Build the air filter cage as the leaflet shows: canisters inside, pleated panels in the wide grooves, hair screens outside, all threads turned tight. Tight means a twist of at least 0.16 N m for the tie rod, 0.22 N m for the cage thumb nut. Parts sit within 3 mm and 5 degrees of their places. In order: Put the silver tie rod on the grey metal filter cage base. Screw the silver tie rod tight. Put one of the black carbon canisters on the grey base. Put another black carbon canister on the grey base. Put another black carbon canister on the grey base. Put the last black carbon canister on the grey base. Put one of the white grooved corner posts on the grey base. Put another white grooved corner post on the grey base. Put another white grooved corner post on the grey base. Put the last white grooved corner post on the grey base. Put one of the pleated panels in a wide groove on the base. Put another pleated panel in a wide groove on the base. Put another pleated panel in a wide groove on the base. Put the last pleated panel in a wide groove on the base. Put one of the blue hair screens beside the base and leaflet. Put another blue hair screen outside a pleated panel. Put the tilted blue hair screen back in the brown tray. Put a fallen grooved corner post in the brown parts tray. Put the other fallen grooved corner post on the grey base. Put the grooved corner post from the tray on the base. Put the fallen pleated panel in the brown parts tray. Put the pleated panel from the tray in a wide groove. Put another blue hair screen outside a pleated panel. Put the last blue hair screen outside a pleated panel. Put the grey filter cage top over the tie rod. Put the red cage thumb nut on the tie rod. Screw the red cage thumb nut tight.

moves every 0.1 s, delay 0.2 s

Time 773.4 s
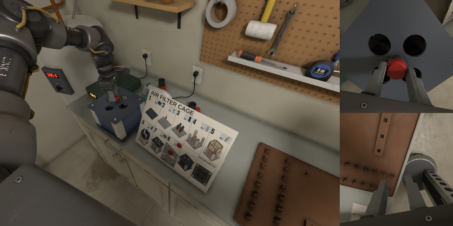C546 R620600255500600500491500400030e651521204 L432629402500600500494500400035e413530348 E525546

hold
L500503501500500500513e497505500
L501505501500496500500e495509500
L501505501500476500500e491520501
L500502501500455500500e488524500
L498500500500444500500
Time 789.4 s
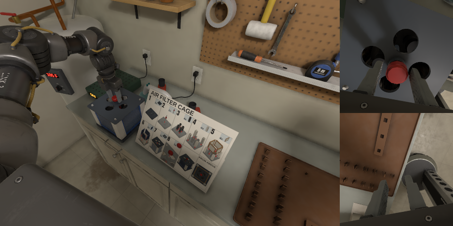C546 R620600255500600500491500400030e651521204 L432632402500600500596500472048e408544348 E525546

L500499500500441500500e500499500
L499500499500441500500
L501500500500442500500e501496500
L500500500500442500500
L500499500500442500500e501497500
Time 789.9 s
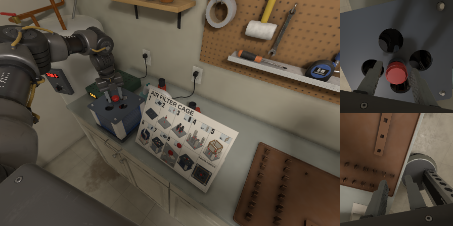C546 R620600255500600500491500400030e651521204 L432632402500600500573500568048e408545349 E525546

L500500500500441500500
L500500500500441500500e500499500
L500500500500441500500
L500500500500441500500e500498500
L500500499500441499500
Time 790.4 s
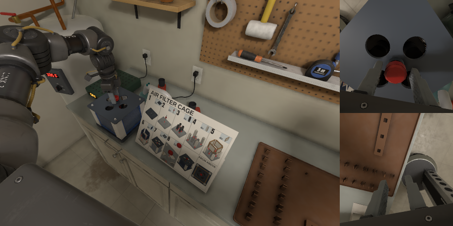C546 R620600255500600500491500400030e651521204 L432632402500600500479500598048e408545349 E525546

L500499499500442499500e501499500
L499500499500441500500
L500500500500441500500e501497500
L500500500500441500500
L500499500500453500500
